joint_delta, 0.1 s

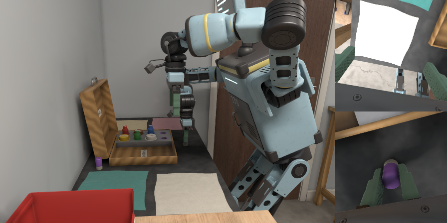R joints 108 31 -107 125 -106 77 -83, 345 -101 838, 0 0 -100, -1 -100 0, 25. L joints -5 136 38 108 128 -78 41, 446 287 1121, 0 0 -100, 0 -100 0, 110. Torso joints 431. Base. Camera 526 1061 1332, -7 -96 -28, -100 7 0

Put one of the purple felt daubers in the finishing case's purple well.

R529503511514533509503496 L501500500500500500500500 B500500500
